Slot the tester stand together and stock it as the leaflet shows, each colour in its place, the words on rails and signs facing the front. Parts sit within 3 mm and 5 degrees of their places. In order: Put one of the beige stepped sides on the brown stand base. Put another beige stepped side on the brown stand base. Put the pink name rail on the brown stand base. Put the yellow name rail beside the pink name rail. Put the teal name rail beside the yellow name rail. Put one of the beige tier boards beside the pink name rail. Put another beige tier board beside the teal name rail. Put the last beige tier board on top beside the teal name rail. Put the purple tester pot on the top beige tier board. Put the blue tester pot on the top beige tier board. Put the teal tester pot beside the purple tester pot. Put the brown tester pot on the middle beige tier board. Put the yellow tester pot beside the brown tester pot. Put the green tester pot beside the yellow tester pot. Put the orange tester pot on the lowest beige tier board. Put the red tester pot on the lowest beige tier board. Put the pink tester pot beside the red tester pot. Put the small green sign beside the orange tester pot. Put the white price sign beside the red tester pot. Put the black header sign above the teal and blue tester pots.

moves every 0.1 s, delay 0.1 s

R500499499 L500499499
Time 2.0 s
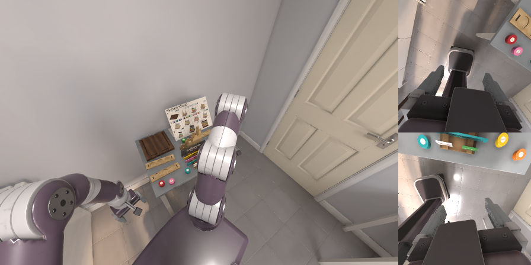C546 R541679366500600499561501579094e529561333 L427681293500600500562500579094e436562261 E449545

E509503
E533509
E566519
E600528
E625535
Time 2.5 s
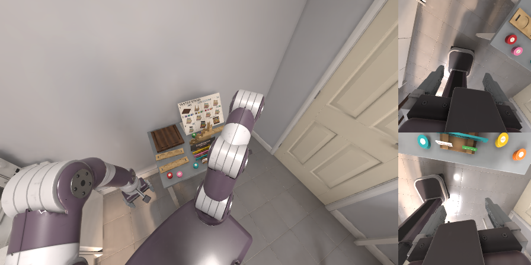C551 R578677352500600499581501559094e558560323 L449679313500600500581500558094e448560280 E465550

E635538
E629537
E608531
E574521
hold
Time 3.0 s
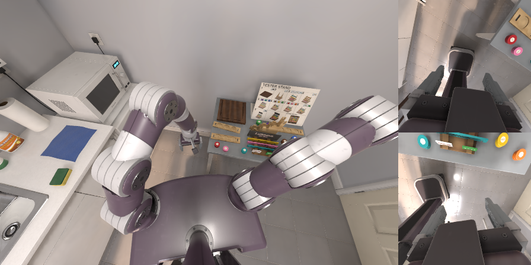C560 R635674294499600500600501504094e601556282 L505675333500600500600500504094e486557306 E498559

hold
hold
hold
hold
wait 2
B501497499
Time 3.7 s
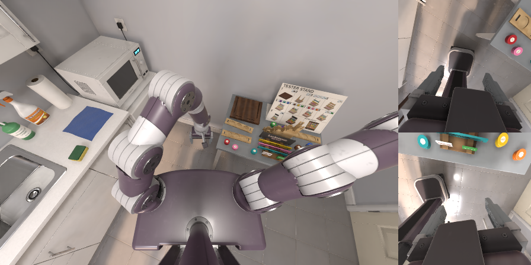C560 R637674290499600500600501501094e603556278 L508675333500600500600500500094e489557307 E500560

B504491495
B507481489
B511471483
B514462478
B517454474
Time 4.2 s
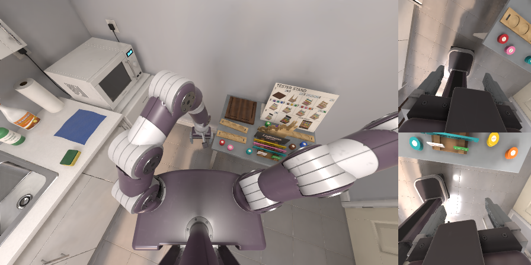C560 R638673290500600500600500501094e605556279 L509675334501600500600499500094e491557307 E500560

B518447470
B520442467
B522438464
B523436463
B522435463
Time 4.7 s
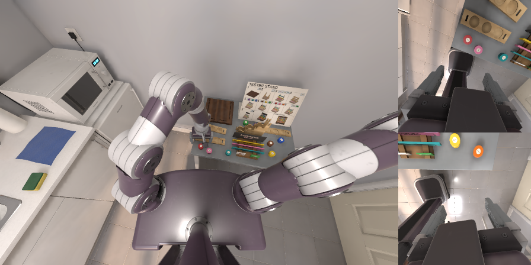C561 R637674290499600500600501501094e600556278 L509675333500600500600500500094e485557305 E500560

B522437464
B521439465
B520443467
B518449471
B516456475
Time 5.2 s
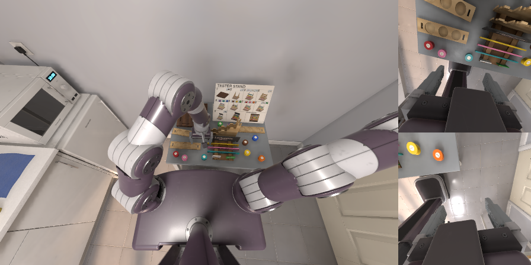C561 R636674290499600500600501501094e599556278 L508675333500600500600500500094e485557305 E500560

B513464479
B510472484
R497498498 B507482490
B504492495
B509499499
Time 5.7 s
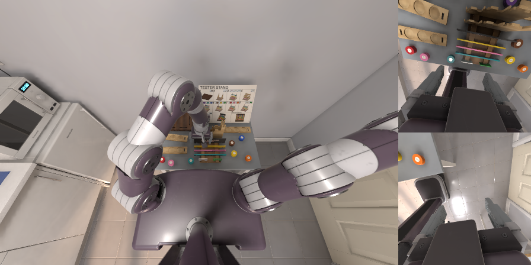C561 R636674290499600500600501501094e601556278 L507675333500600500600500500094e487556306 E500560

B521501500
B537501501
L501502506 B547500501
B552500501
B549499500
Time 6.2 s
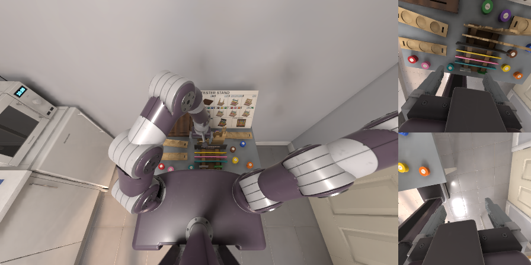C561 R637674290499600499600501501094e603556275 L508676333500600500600500500094e489557303 E500560

B540500500
B524500500
hold
hold
hold
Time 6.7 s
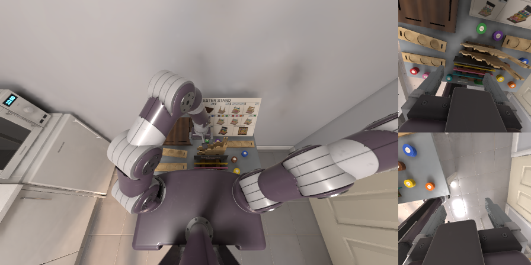C560 R637673289499600500600501501094e603556278 L508675333500600500600500500094e489556306 E500560

hold
hold
hold
hold
hold
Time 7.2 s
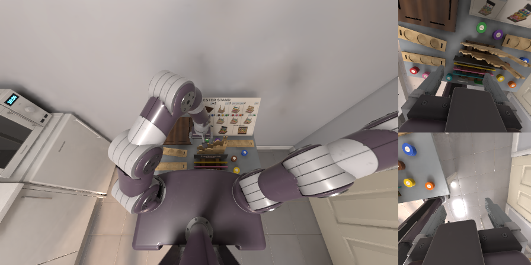C561 R637674289499600499600501501094e603556278 L508675333500600500600500500094e489557306 E500560

hold
L500501499500504500460
L501504500500509500460
L502506501500514500460
L503507500500517500466
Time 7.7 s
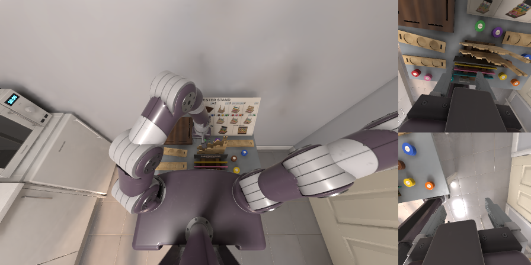C560 R637674290499600500600501501094e603556278 L509677334500600500599500489046e490558307 E500560

L504507500500518500500
L504507500500519499500
L503507500500519499500
L503508500500518500500
L503508500500518500500
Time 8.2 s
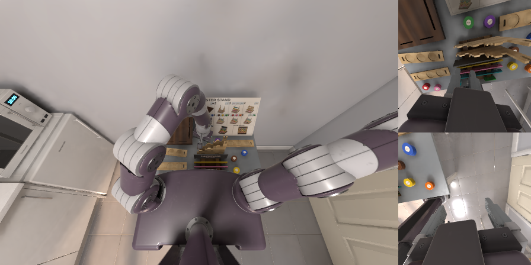C560 R637674290499600500600501501094e603556278 L511681334500600500590500457022e493562309 E500560

L503507500500519500500
L503507500500519500500
L504507500501518499500
L504508499500518499500
L503507500500518500500
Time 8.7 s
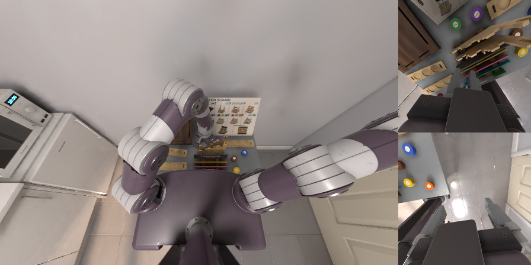C560 R637674290499600500600501501094e603556278 L514686334500600500571500429022e495565311 E500560

L503507500500518500500
L503507500500519500500
L504507500500519500500
L504507500500518499500
L503508500500518499500
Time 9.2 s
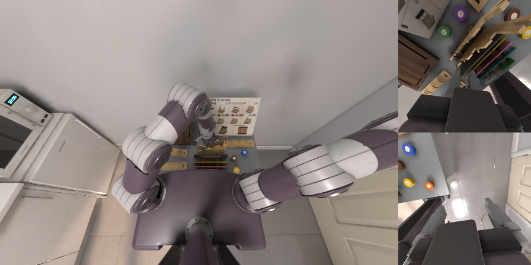C560 R637674290499600500600501501094e603556278 L516690335500600499543499410022e497569312 E500560

L503508500501518500500
L503507500501518500500
L503507500500518500500
L503508500500518499500
L502509500500517499500
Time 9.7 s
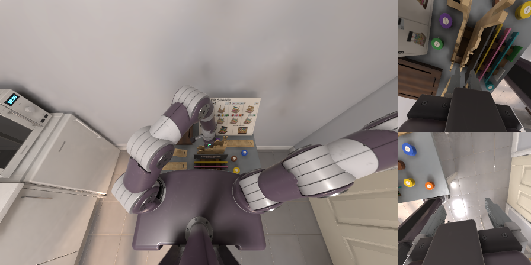C560 R637674290499600500600501501094e603556278 L518694335500600500511500401022e499574313 E500560

L501509499500511500500
L500508499
L500505499
hold
hold
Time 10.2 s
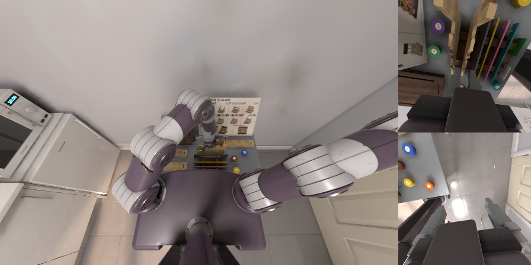C560 R637674290499600500600501501094e603556278 L519698335500600500501500400022e501577314 E500560

hold
hold
hold
L498499499
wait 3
L499499499
hold
hold
L501505499
L503513499
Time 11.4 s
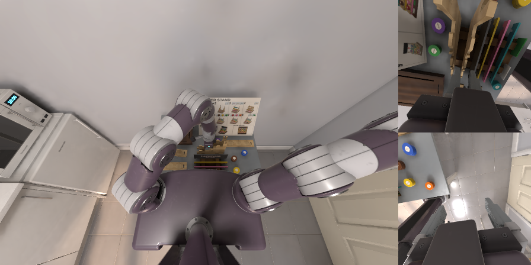C560 R637674290499600500600501501094e603556278 L519698335500600500501500400022e501577314 E500560

L502524499
L500531500
L499532500
L499527499
L499518499
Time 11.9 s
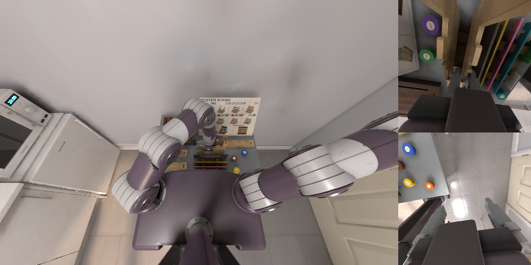C561 R637674290499600500600501501094e603556278 L520713335500600499501499400022e504590317 E500560

L499510499
L499504499
hold
hold
L499499499500501500478
hold
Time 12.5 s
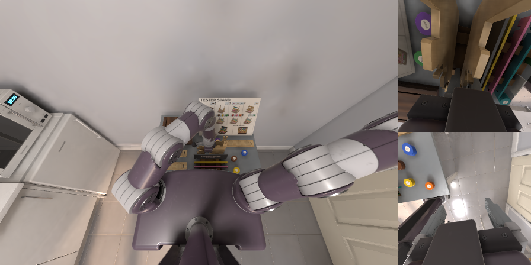C560 R637674290499600500600501501094e603556278 L520716335500600500501500400022e504593318 E500560

hold
hold
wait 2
L499498499
L499493499
L500485499
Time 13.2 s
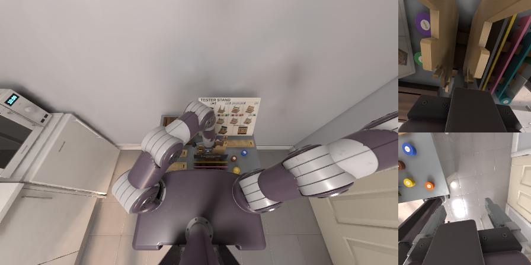C561 R637674290499600500600501501094e603556278 L519714335500600500501500400010e504592318 E500560

L500471499
L499459499
L499450500
L499445500500499500500
L497443500500498500500
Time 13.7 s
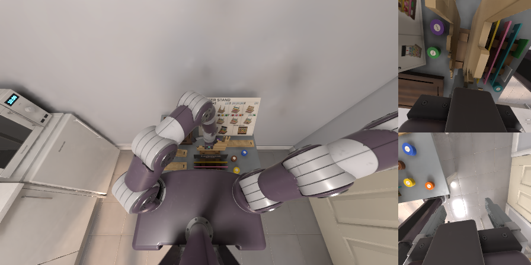C560 R637674290499600500600501501094e603556278 L520691335500600500501500400010e500574313 E500560

L495443500500496500500
L492444500499490500500
L490444501499484500500
L487447501500482500500
L483452502500481501500
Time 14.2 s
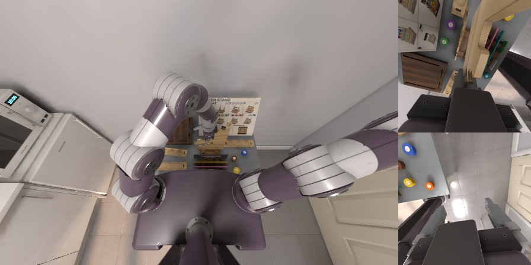C560 R637674290499600500600501501094e603556278 L516665336501600500521500402010e489553302 E500560

L473465504500480501500
L464479506500480500500
L456496509500481500500
L451508511500481501500
L453516512500482501500
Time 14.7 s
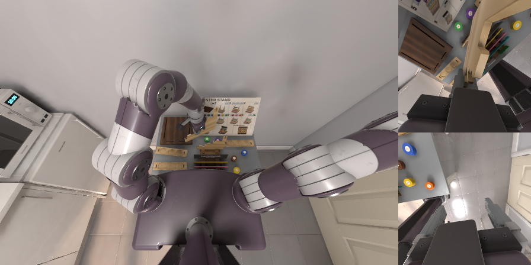C560 R637674290499600500600501501094e603556278 L495658340501600500555500417010e477546301 E500560

L458520513500483501500
L460524514500483501500
L460527516501482500500
L459529519501481500500
L458531521501481501500
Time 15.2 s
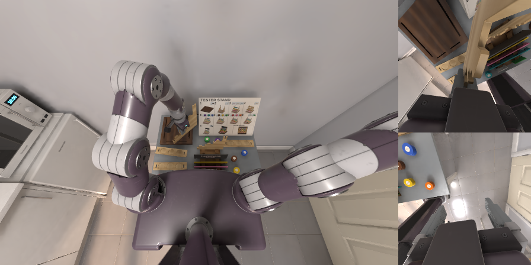C560 R637674290499600500600501501094e603556278 L474672349501600499579499439010e468554312 E500560

L459531524501481501500
L461531526501481501500
L462531527501480500500
L463531529502480500500
L464531531502480501500
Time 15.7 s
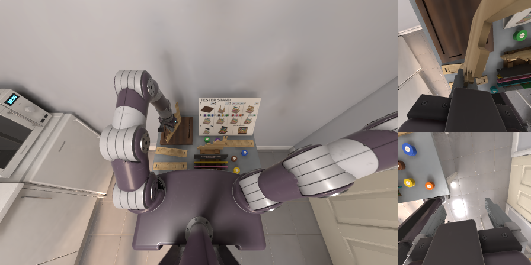C561 R637674290499600500600501501094e603556278 L455688363501600500595499470010e457570326 E500560

L465531532501480501500
L467530532501480501500
L470529532501481501500
L475525528502483501500
L481521521502487500500
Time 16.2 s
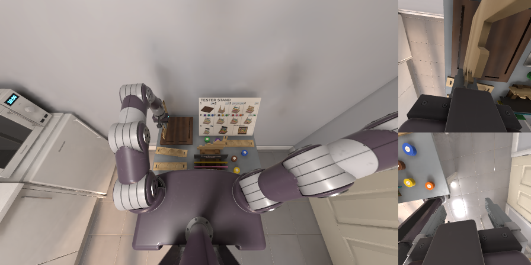C561 R637674289499600500600501501094e604556278 L441703378500600500600500502010e447590334 E500560

L489516512
L495512505501499500500
L498506501
hold
hold
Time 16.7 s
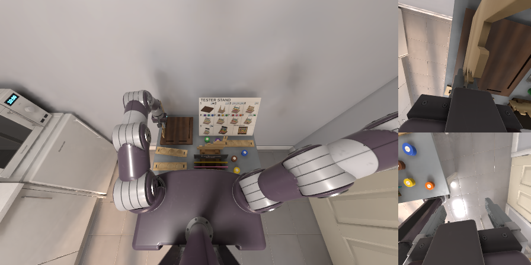C561 R637674289499600500600501501094e604556278 L439707381500600500600500505010e446597336 E500560

hold
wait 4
L499503502500503500500
L498506503500504500500
L498506502501503500500
L499504501
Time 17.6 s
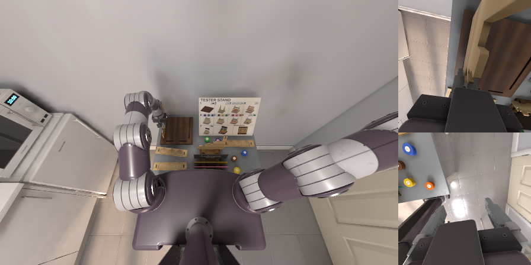C561 R637674289499600500600501501094e604556278 L439709382500600500600500501010e445600336 E500560

L499503499
L499502499
L499503499
L500504499
hold
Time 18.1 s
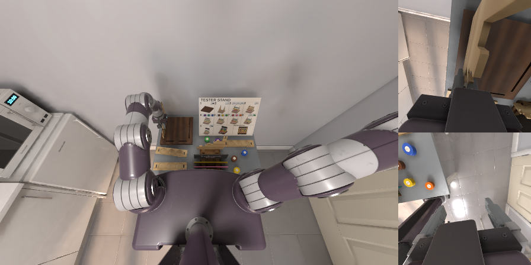C561 R637674289499600500600501501094e604556278 L439712382500600501600500500010e445602337 E500560

hold
L499499499
hold
L499500499
L499503499
L500506499
L500505499
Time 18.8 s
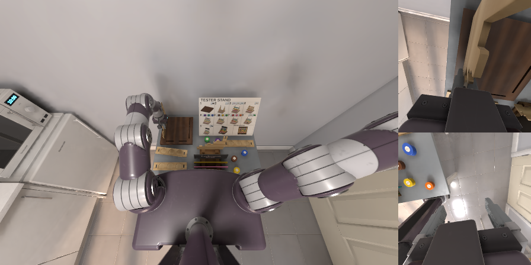C561 R637674289499600500600501501094e604556278 L439713382500600501600500501010e445603337 E500560

L499502500500500500512
hold
hold
hold
hold
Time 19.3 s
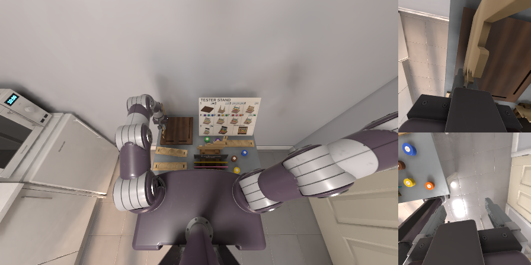C561 R637674289499600500600501501094e604556278 L439714382500600500600500500022e445604337 E500560

hold
L500499499
L500493499
L499485499
L499472499
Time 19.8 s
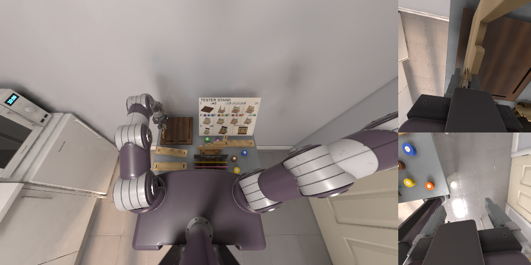C561 R637674289499600500600501501094e604556278 L439710382500600501600500501022e445602337 E500560

L500462498
L502461498500501500500
L505467497499503500500
L515478492499509500500
L526487487500516500500
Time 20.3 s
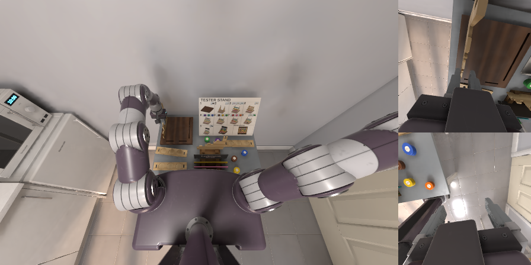C561 R637674290499600500600501501094e604556278 L443695380499600501600501492022e448586334 E500560

L533495484500519500500
L534499483500520500500
L534502482499520499500
L534501482499519499500
L534501482500519499500
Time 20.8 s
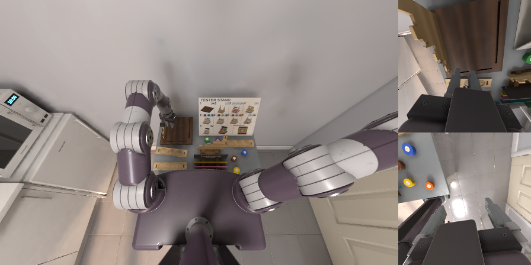C561 R637674290499600500600501501094e603556278 L460694373500600501592501460022e459581332 E500560

L534501482500519499500
L535501483500520500500
L534501483500520500500
L534501482499520499500
L534501483499519499500
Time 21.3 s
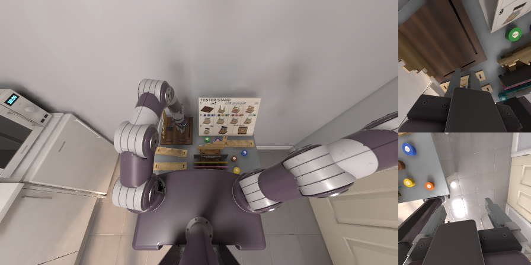C561 R637674290499600500600501501094e603556278 L478695364500600501572501431022e471578329 E500560

L534501483500519499500
L534501483500519499500
L534501482500520500500
L535501482500520500500
L534501483500519499500
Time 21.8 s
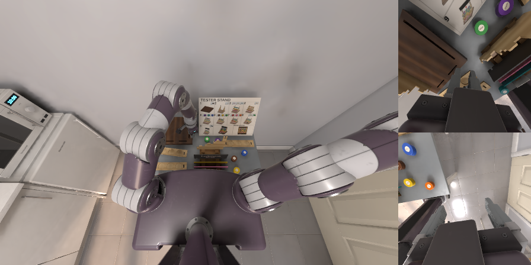C561 R637674290499600500600501501094e603556278 L497696355499600501543501410022e484578324 E500560

L534501483500519499500
L534501483500520499500
L534501484500519499500
L531502485499518499500
L526503487499516500500
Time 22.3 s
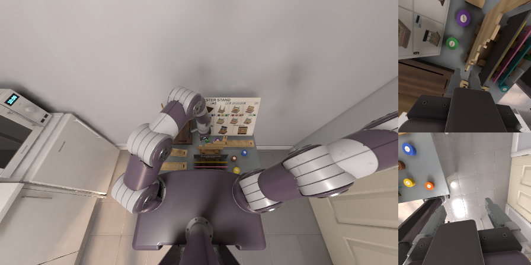C560 R637674290499600500600501501094e603556278 L515698347500600500510500400022e496579319 E500560

L517505491500510500500
L507507495
L501505498500501499500
hold
L499499499
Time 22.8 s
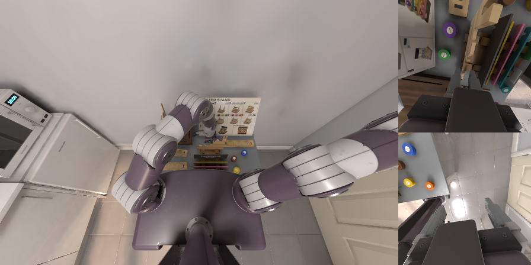C561 R637674290499600500600501501094e603556278 L520700345500600500500500400022e499582318 E500560

hold
hold
hold
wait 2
L499505499
L499512498500499500500
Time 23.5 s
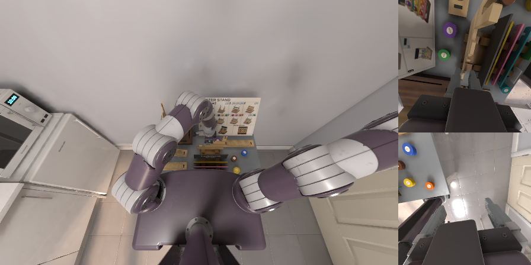C560 R637674290499600500600501501094e603556278 L520701345500600500500500400022e499582318 E500560

L499521498
L499527499
L499527500
L499522499
L499515499
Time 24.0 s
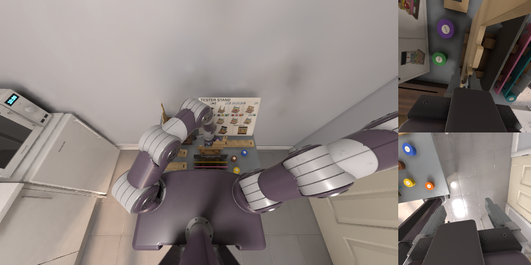C561 R637674290499600500600501501094e603556278 L520714344500600500501500400022e501594320 E500560

L499509499
hold
hold
L499499499500500500478
hold
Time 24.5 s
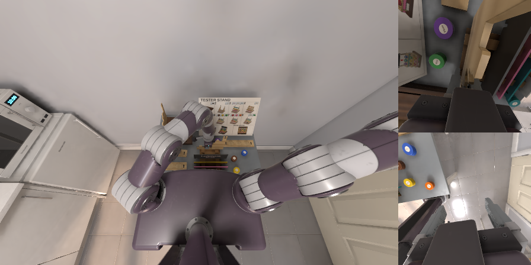C560 R637674290499600500600501501094e603556278 L520716344500600500501500400013e501596321 E500560

hold
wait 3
L499498499
L499493499
L498487499501499499500
L493484498501496499500
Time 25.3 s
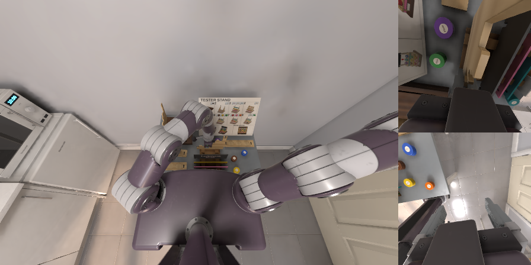C561 R637674290499600500600501501094e603556278 L519713344501600501502501400010e501593320 E500560

L486485497500491500500
Re500501500 L478487496499486500500e491483505
L473488496500482500500
L470489498500480500500
L470490500500480500500
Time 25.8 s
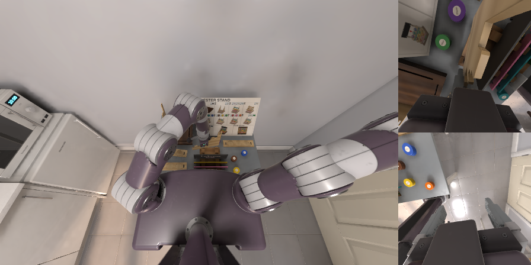C561 R637674290499600500600501501094e603557278 L508708343501600501527500404010e495585322 E500560

L470490502500481501500
L469490503500481501500
L469490504500480500500
L470491505500480500500
L472492509500480500500
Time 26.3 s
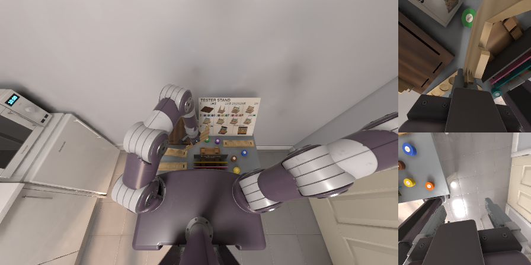C561 R637674290499600500600501501094e603557278 L492703346501600501562500422010e484580325 E500560

L474493513500481500500
L480495515500483501500
L485497517500485501500
L490499519500486500500
L493500522501485500500
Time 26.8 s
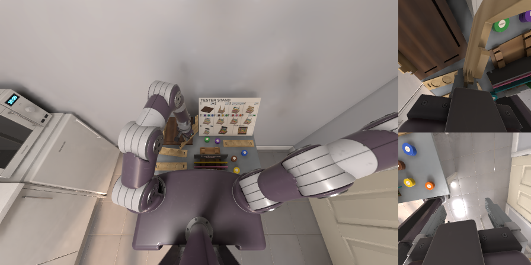C561 R637674290499600500600501501094e603557278 L483701355500600500583500444010e476580328 E500560

L497503525501483500500
L500504528501481500500
L501505529501480500500
L502505530501480500500
L502506530501481500500
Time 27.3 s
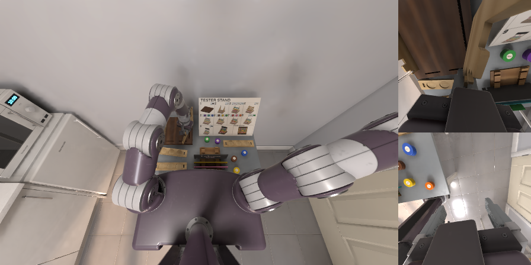C561 R637674290499600500600501501094e603557278 L484704369500600500596500472010e475588332 E500560

L502506529501481500500
L504507528501481500500
L505507525501482500500
L504508517501488500500
L502508508
